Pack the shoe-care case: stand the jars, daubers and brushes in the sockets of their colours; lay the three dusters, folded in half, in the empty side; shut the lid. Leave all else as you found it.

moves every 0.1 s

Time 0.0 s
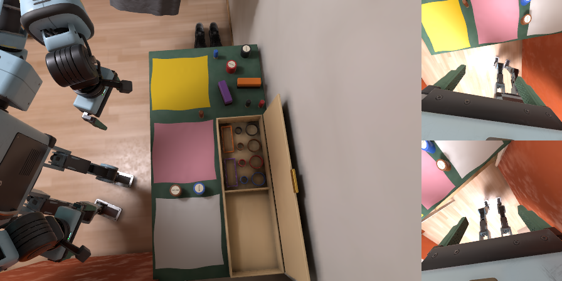C574 R405694238500600500470500405110e355590204 L425672319500600500470500405110e394610389

hold
B501501500
B503504501
B506509501
B508513502
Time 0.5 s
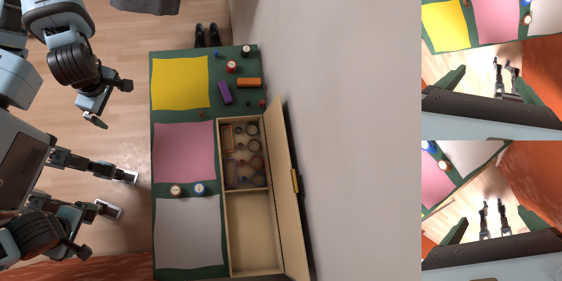C574 R406694239500600500470500405110e357590206 L426671320500600500470500405110e395610391

B511518503
B514522504
B517525504
B518527504
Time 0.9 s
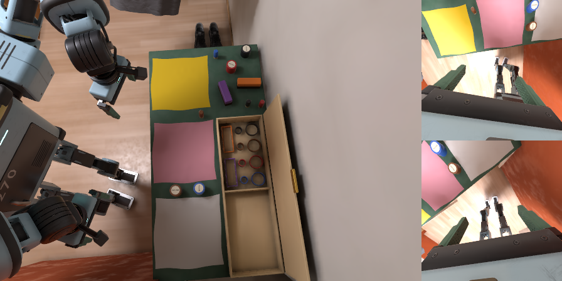C574 R415694247500600500471500404110e366590213 L434672328500600500471500404110e402610398

B520530505
B522533505
B523535506
B524537506
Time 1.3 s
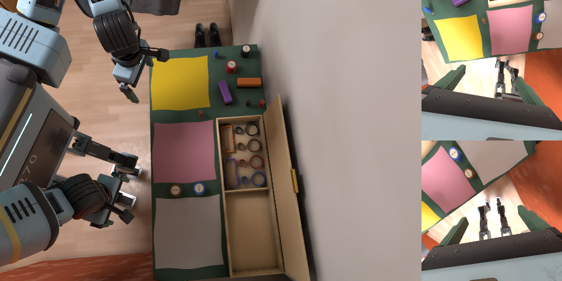C574 R429694259500600500472500404110e381590224 L447672340500600500472500404110e414610410

B524538506
B524538506
B524538506
B524537506
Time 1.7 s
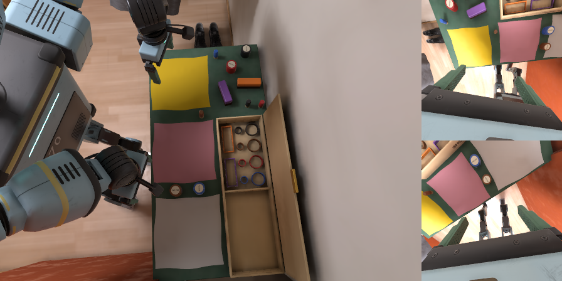C574 R445694274500600500474500403110e397590238 L461672355500600500474500403110e426610424

B524536506
B523534506
B521532505
B519529504
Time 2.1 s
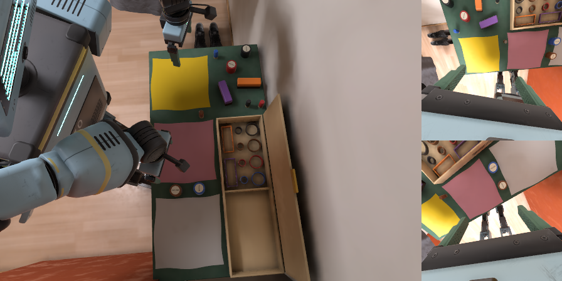C574 R459694287500600500476499403110e412590250 L474672369500600500476500403110e438610437

B517527504
B515523504
B513519503
B510516503
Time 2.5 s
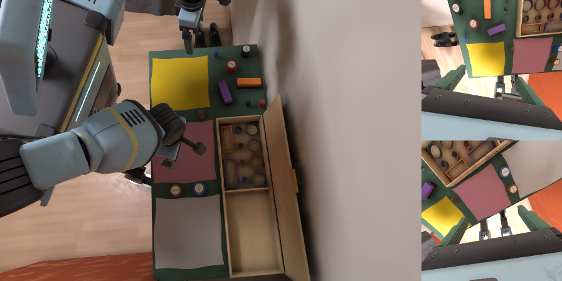C574 R469694297500600499477499403110e422590259 L483672379500600500477500403110e446610446

B507512502
B505507501
hold
hold
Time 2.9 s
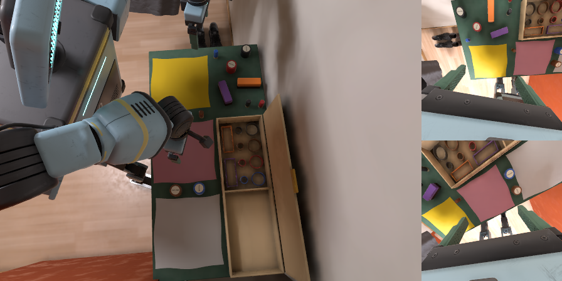C574 R472694300500600499477499403110e425590262 L485672382500600500477500403110e449610449

hold
hold
hold
hold
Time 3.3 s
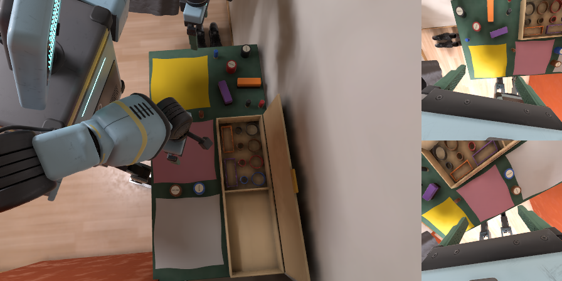C574 R471694299500600500477500403110e425590262 L485672381500600500477500403110e448610449

hold
hold
R501506496500499499500e503503495
R503513492500498497491e507506489
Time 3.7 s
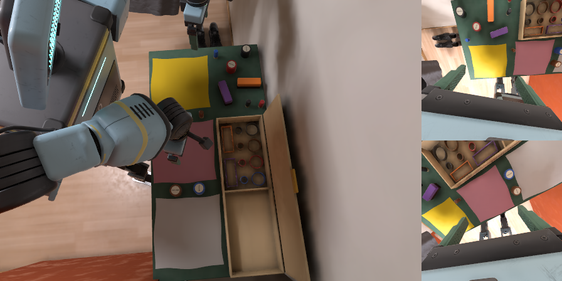C574 R472695299500600500478500402110e425590261 L485672381500600500477500403110e448610449

R506524485499496494500e511510486
R509531480499494491490e512512486
R508537478499493490500e515515487
R509536478499494489493e515516487
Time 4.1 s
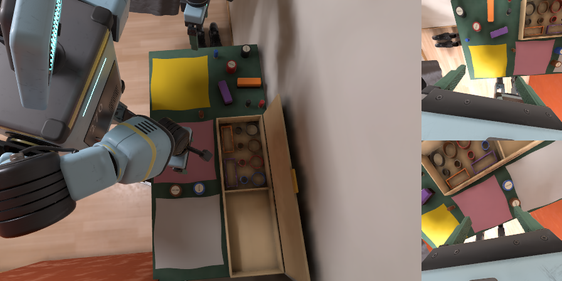C574 R475708291512599499486501401094e431596255 L485672381500600500477500403110e449611449

R508533479500494490500e516521480
R506532481500494492500e517528469
R508530481499494492493e516533465
R508533480499494491500e514539459
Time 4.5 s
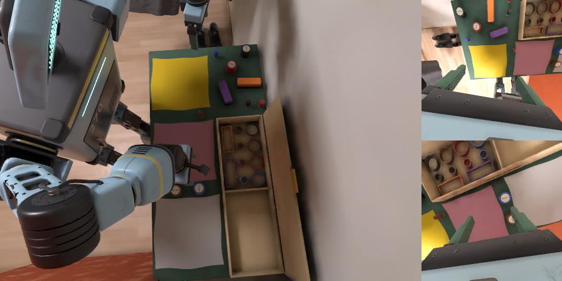C574 R478722283524597500495502400080e438607243 L485672381500600500477500403110e448610449

R509534479499494490494e510548454 Le500500500
R509535478499493490500e505555452
R508533478499494490500e498556454
R506525483499495492500e494546464
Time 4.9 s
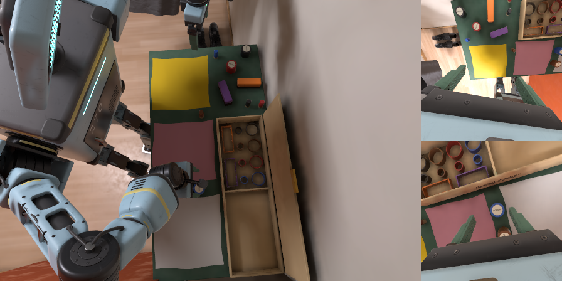C574 R482737274538593503504501400074e441630223 L485672381500600500477500403110e448611449

R505516489499497494500e493533476
R503508495e495518487
R501502499500499499497
hold
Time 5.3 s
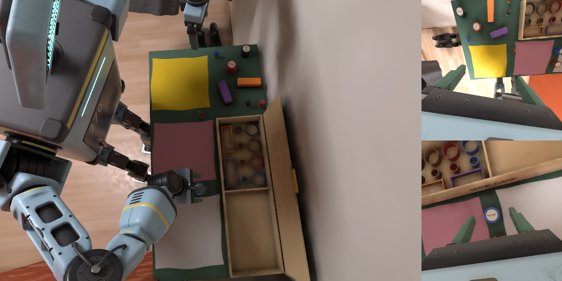C574 R483741271542591503507500400074e438639216 L485672381500600500477500403110e448610449

R500500500
hold
hold
hold
R500503501
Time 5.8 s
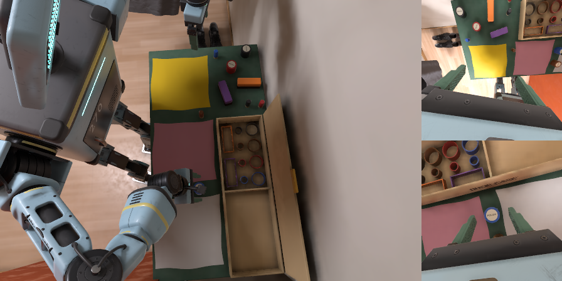C574 R483741271542591504508500400071e438639216 L485672381500600500477500403110e448610449

R500507501500500500494e501512497
R500512501e500522493
R500517501499501500500e501527493
R500519501e500529494
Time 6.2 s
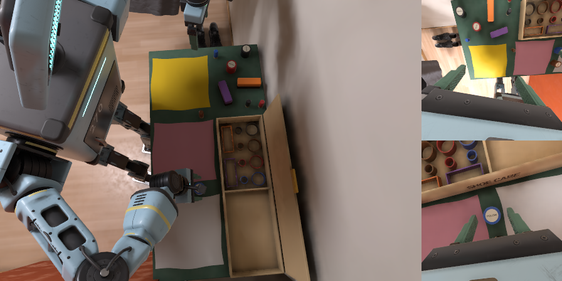C574 R483747272542591503507500400065e439646214 L485672381500600500477500403110e448611449

R500519501500500500497e498529494
R500518501e496528493
R500517500e496526494
R500512499e496519495
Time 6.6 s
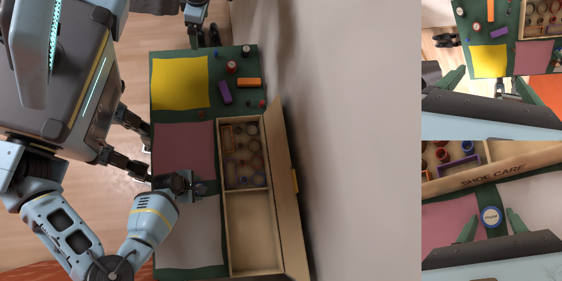C574 R483755272542591503507500400062e438658212 L485672381500600500477500403110e448610449

R500507500e496513497
R500503500
hold
hold
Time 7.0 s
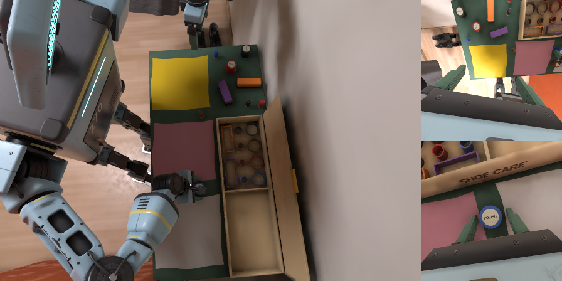C574 R483756272542591503507500400062e437662211 L485672381500600500477500403110e448610449

hold
R500500500500500500468
hold
hold
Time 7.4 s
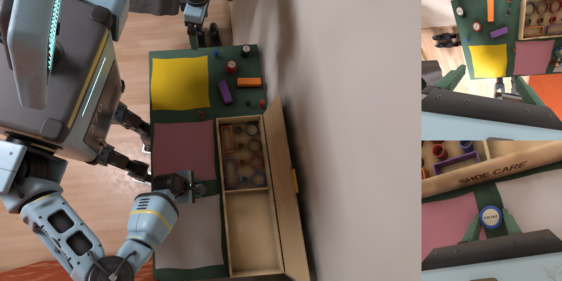C574 R483756272542591503507500400043e437662211 L485672381500600500477500403110e448610449

hold
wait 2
R500496500
R501491501e496500496
R502483501e493499493
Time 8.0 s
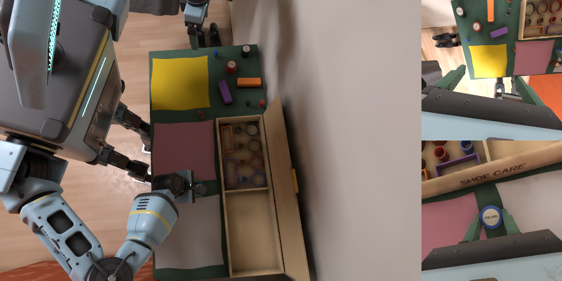C574 R483754272542591503507500400043e436662210 L485672381500600500477500403110e448610449

R501476501e493492494
R503468501e495482495
R505465501e497478498
R511470502e500480501
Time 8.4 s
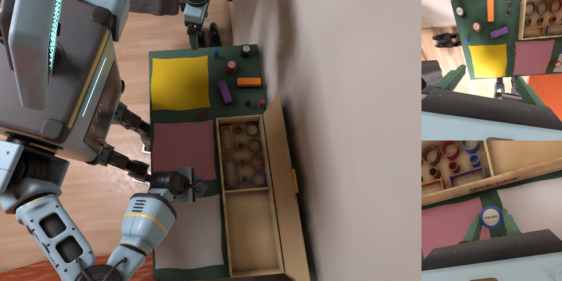C574 R484742272542591503507500400043e433655208 L485672381500600500477500403110e449611449

R519475504e504482506
R529484506e511488512
R537491507e517494516
R544496507e520498520
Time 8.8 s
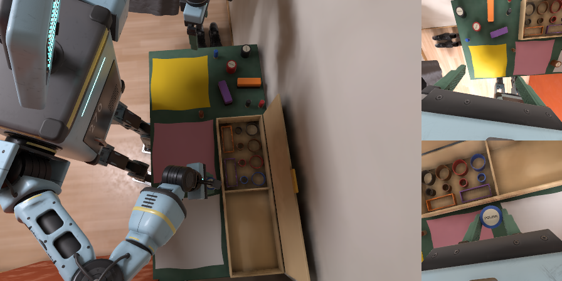C574 R496734274542591503507500400043e438650213 L485672381500600500477500403110e448610449

R547498508e521501523
R548498508e521503525
R546502508e521507525
R543504507500500499500e519509525
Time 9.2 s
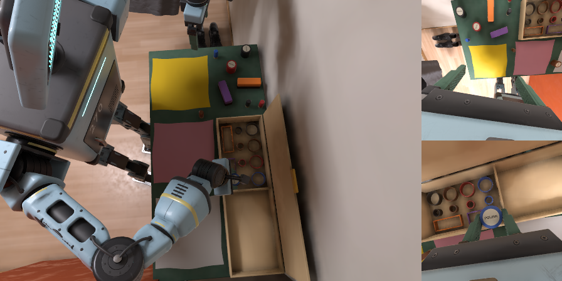C574 R516734278542591503507500400043e447651223 L485672381500600500477500403110e449611449

R540506506
R535508504
R530513503
R526512502
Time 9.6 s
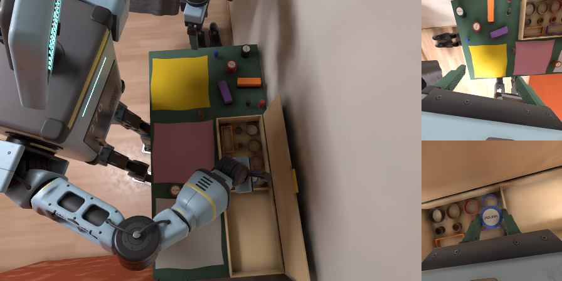C574 R532737280542591503507500400043e454657233 L485672381500600500477500403110e448610449

R521510502
R515507501
R508505501
R504502500
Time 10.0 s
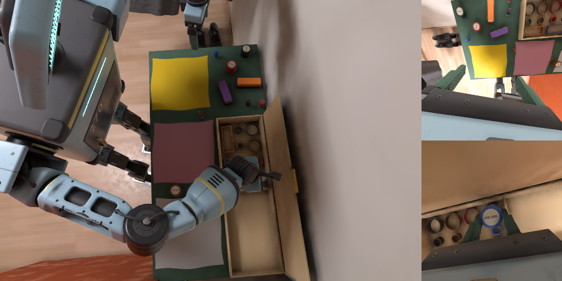C574 R539741281542591503507500400043e456662239 L485672381500600500477500403110e448610449

hold
hold
hold
R500504500
R500509500
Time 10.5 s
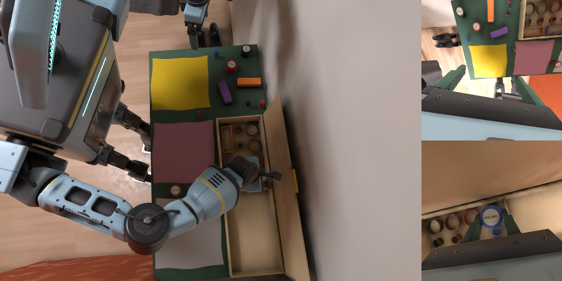C574 R540742281542591503507500400043e457662239 L485672381500600500477500403110e448610449

R501514502
R502516502
R500515502
R500511501
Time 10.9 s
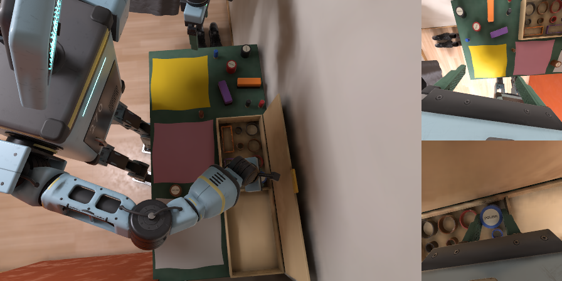C574 R540748282542591503507500400043e457667242 L485672381500600500477500403110e448610449

R500505501
hold
hold
R500501500
R500503500
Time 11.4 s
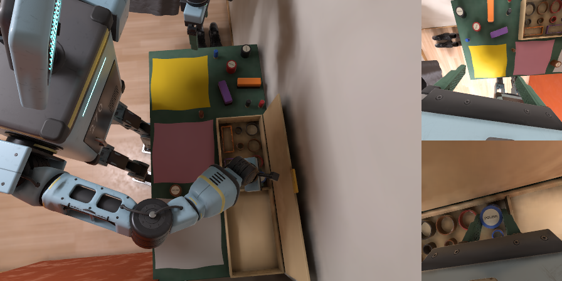C574 R540750282542591503507500400043e457668242 L485672381500600500477500403110e448610449

R501505500
R501506500
R500507500
R500507500
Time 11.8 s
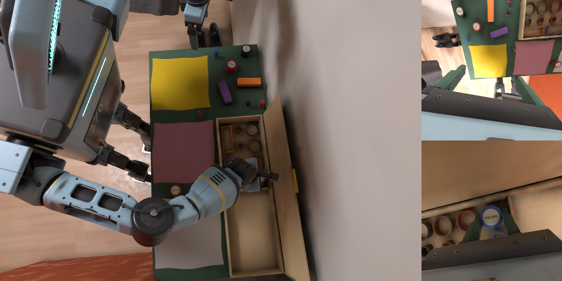C574 R540752282542591503507500400043e457670243 L485672381500600500477500403110e448610449

R500505500500499501500
R500503500
R500502500500500500500
hold
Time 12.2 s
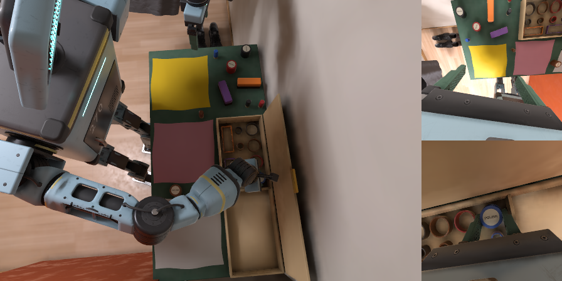C574 R540754282542591503507500400043e457671244 L485672381500600500477500403110e448610449

hold
R500501500500500500510
R500501500500500500506
hold
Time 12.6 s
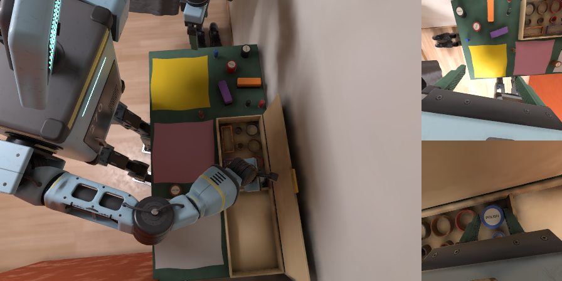C574 R540754283542591504508500400051e457671244 L485672381500600500477500403110e448610449

hold
hold
hold
R500495499
R500490499
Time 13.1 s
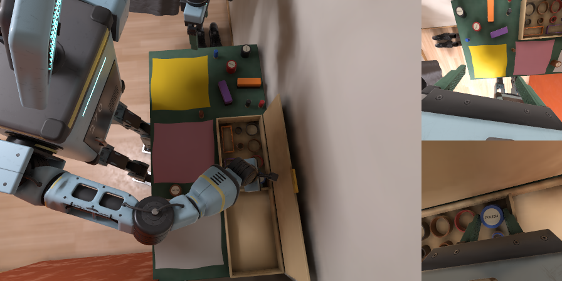C574 R540754282542591503507500400048e457671243 L485672381500600500477500403110e448610449

R501484499
R499480500
R495476500
R492475500
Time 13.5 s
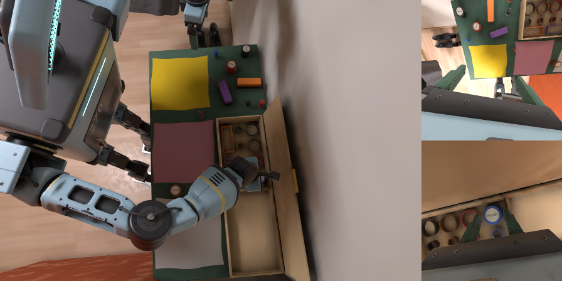C574 R539745282542591503507500400049e457665240 L485672381500600500477500403110e448610449

R492480500
R494486499
R496493500
R499497500
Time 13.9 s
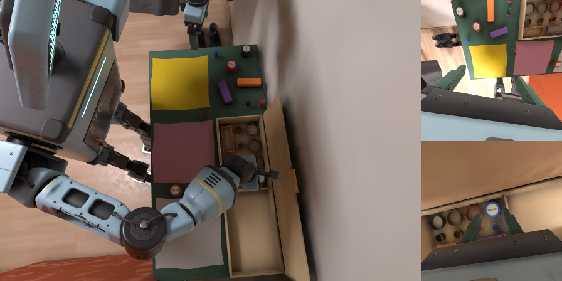C574 R537739282542591503507500400049e456660237 L485672381500600500477500403110e448610449

hold
hold
R495499501499503500500
R489498501500506500504
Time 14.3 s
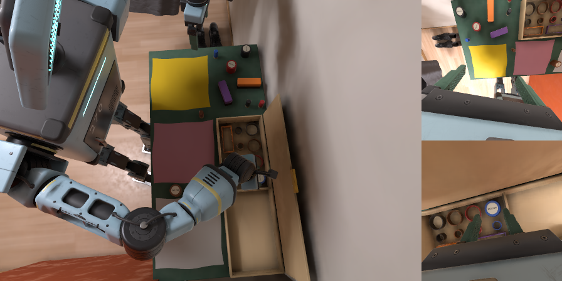C574 R535738282542591501504499400049e456659237 L485672381500600500477500403110e448610449

R481497502500510500500e498487497
R474496503500515500500e498485497
R470494505500517500500
R467495505500518500505
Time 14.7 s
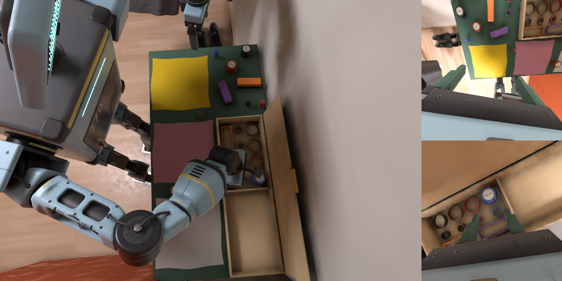C574 R524736283542591492483500402058e454654235 L485672381500600500477500403110e448610449

R467494504500518500500
R466495503500518500503
R465497502500519500500
R464499500500519500500
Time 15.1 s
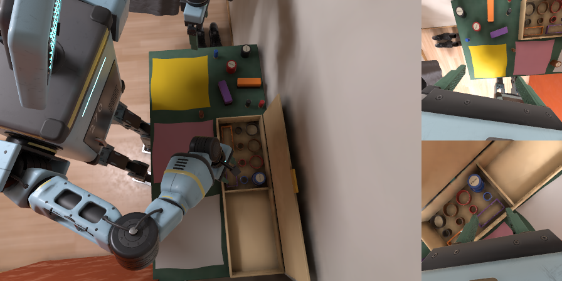C574 R508734284538590481456500410061e453651234 L485672381500600500477500403110e448610449

R462502496500518500500
R460505492500518500504
R459507491500518501500
R459507491500518501500e498502496
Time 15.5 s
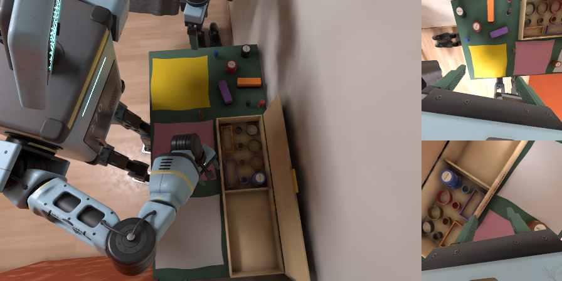C574 R491736281532591472434500425065e452651231 L485672381500600500477500403110e448610449

R459507491500518500500
R459507490500516500504
R461508488500513501500
R463509486500510501500
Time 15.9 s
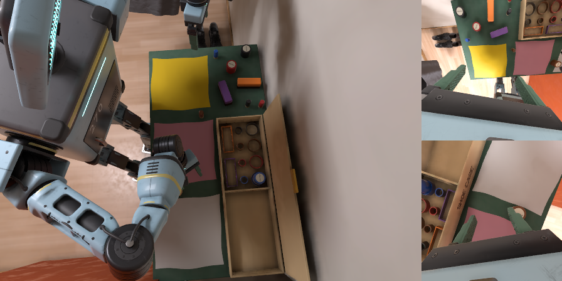C574 R474739276525591466419500442069e450653228 L485672381500600500477500403110e448610449

R465509485500507500500
R469508485500504500500
R477506489500503500500
R485504493
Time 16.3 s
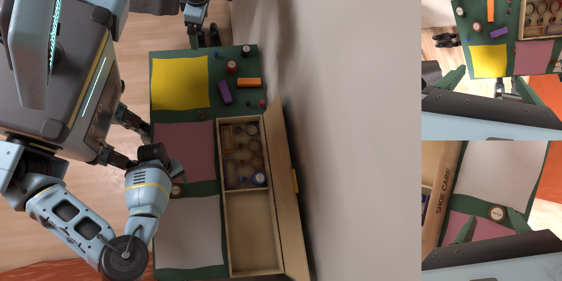C574 R462742271523591464415501447069e447656222 L485672381500600500477500403110e448610449

R494502497
hold
R500500500
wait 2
R500502499
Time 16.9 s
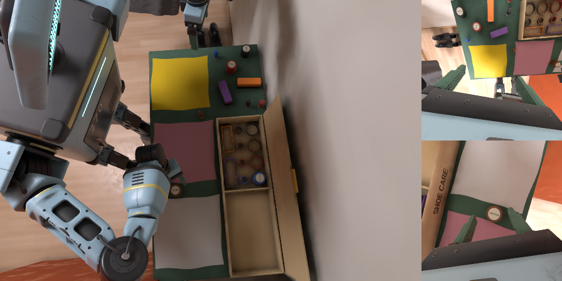C574 R461743270523591464415500447069e446657221 L485672381500600500477500403110e448610449

R500506499500500501496
R499511499
R499515499e503507504
R499517498
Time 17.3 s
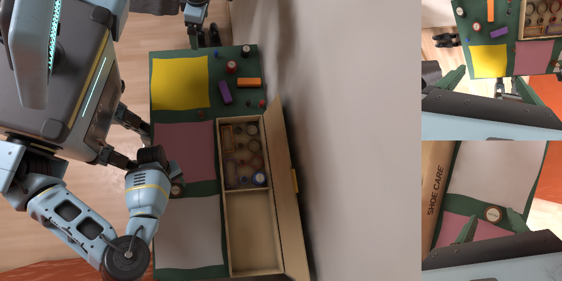C574 R460747270522591464415499447065e447659222 L485672381500600500477500403110e448610449

R499518499500500500497
R499516500
R500514500
R500510500
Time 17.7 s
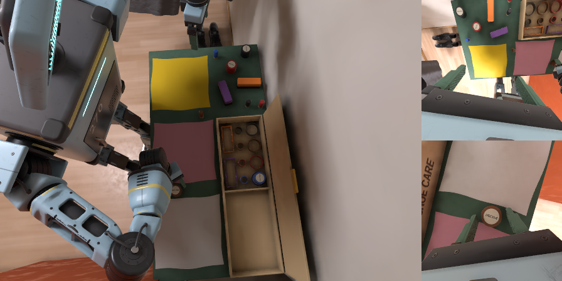C574 R460754269522591464415499447062e447664223 L485672381500600500477500403110e448610449

R499507500
hold
hold
hold
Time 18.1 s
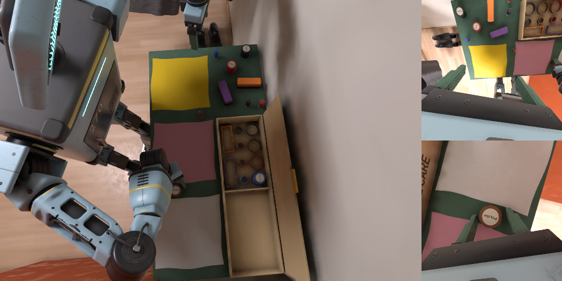C574 R460756269522591464415499447062e447665223 L485672381500600500477500403110e448610449

R501500500500500500468
hold
R500500500
hold
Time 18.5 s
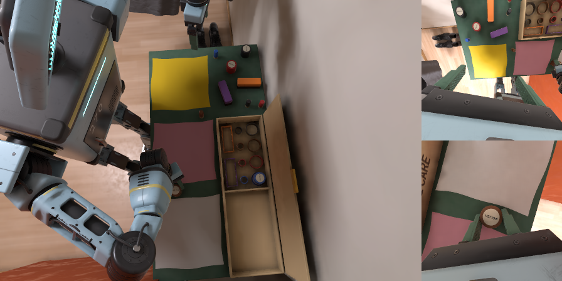C574 R460756269522591464415499447043e447665223 L485672381500600500477500403110e448610449

hold
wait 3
R501497501
R502492502
R504486505
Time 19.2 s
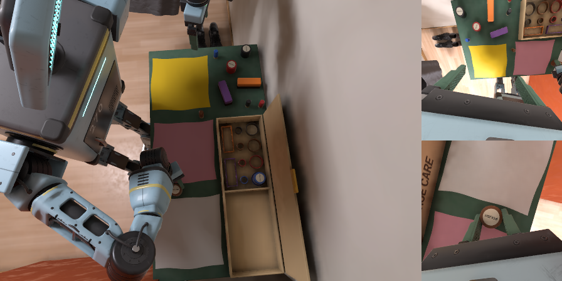C574 R461754270522591464415500447043e448664223 L485672381500600500477500403110e448611449

R506480507
R509476509500499500500
R513474512500497499500
R519476516500494499500
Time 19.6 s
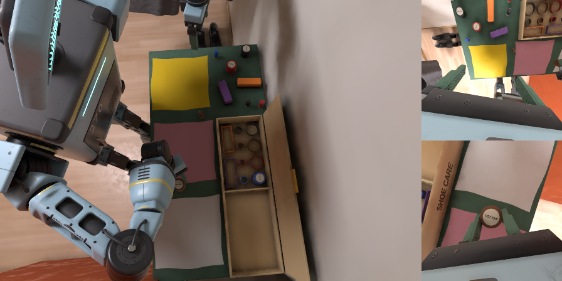C574 R466743275524591465417500444043e449658225 L485672381500600500477500403110e448610449

R525480519500490500500
R531486521500487500500
R535489524500484500500
R536490525500483500500e509489518
